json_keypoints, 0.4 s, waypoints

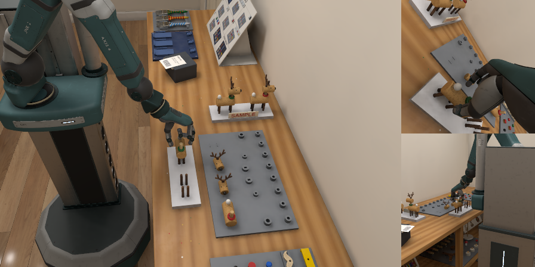R 189 450 916, 23 0 -97, -2 100 -1, 32, tips 15 14 125, 15 78 126, 7 44 67. Base. Camera 940 401 1707, -70 11 -71, 13 99 2
{"arm": {"points": [161.4, 449.8, 1033.0, 189.4, 423.7, 916.3, 188.6, 475.3, 916.0], "thumb": [15.0, 14.0, 124.5], "index": [15.5, 77.7, 125.8], "middle": [6.6, 43.5, 67.0]}, "base": [0.0, 0.0, 0.000]}

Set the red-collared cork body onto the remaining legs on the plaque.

{"arm": {"points": [210.9, 473.5, 1080.8, 238.7, 447.9, 964.1, 237.8, 499.0, 963.9], "thumb": [15.5, 15.4, 124.5], "index": [15.5, 78.8, 125.7], "middle": [6.6, 43.5, 73.9]}, "base": [-0.7, 0.0, 0.000]}
